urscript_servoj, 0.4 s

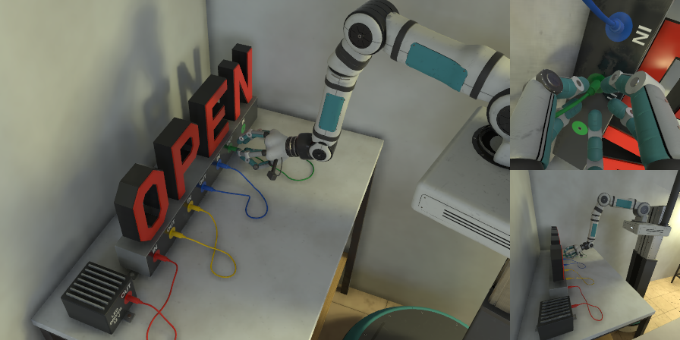R joints 1 76 97 -19 -64 39, 727 65 55, 90 28 -33, 44 -48 76, 33, tips 0 -25 147, 23 -7 146, 14 20 147, -14 20 146, -24 -8 146. Torso joints 883. Base. Camera -34 977 1117, 44 -56 -70, -78 -62 0
servoj([0.0170, 1.3267, 1.6941, -0.3403, -1.1180, 0.6753])
rq_move(202)
set_thumb([0.000, -0.025, 0.147])
set_index([0.023, -0.007, 0.146])
set_middle([0.014, 0.020, 0.147])
set_ring([-0.014, 0.020, 0.146])
set_little([-0.024, -0.008, 0.146])
set_torso([0.883])
set_base([0.000, 0.000, 0.0000])

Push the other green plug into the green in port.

servoj([0.0508, 1.1131, 1.8579, -0.3880, -0.8820, 0.7219])
rq_move(200)
set_index([0.023, -0.007, 0.147])
set_middle([0.014, 0.020, 0.146])
set_little([-0.024, -0.008, 0.147])
